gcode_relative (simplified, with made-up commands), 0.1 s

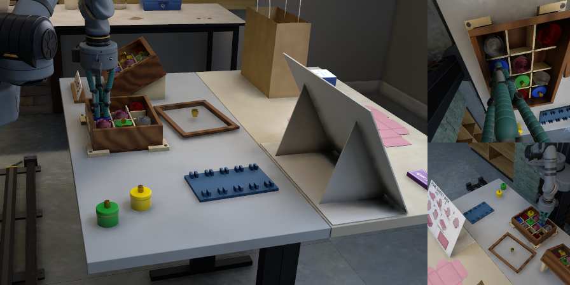R 359 227 860, 0 1 -100, 84 55 1, 11. Base. Camera 231 -1197 1435, 28 86 -42, 96 -29 5

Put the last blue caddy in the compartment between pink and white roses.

G91 G1 X0.0 Y0.0 Z-0.5 A0.0 B0.0 C0.0 S21.6
